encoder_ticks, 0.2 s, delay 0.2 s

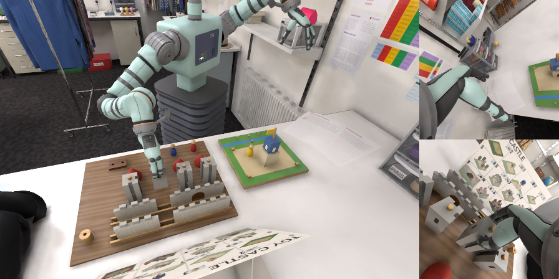R joints -17 52 39 117 76 -104 61, 303 -580 1082, 0 0 -100, 81 -59 0, 33, tips 13 17 104, 18 63 105, 3 63 105. L joints 126 42 -86 92 121 -96 106, 468 -6 1354, 0 0 -100, -100 0 0, 81, tips 13 10 103, 18 -89 104, 3 -90 105. Torso joints 380. Base. Camera 666 -845 1567, -42 64 -65, 82 58 4
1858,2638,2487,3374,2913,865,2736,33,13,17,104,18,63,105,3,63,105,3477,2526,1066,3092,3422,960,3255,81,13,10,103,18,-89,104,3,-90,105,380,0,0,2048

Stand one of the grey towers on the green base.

1903,2812,2513,3355,3093,754,2879,18,14,28,102,18,57,104,3,59,104,3476,2526,1066,3091,3422,961,3255,81,13,10,103,18,-89,104,3,-90,105,380,0,0,2048
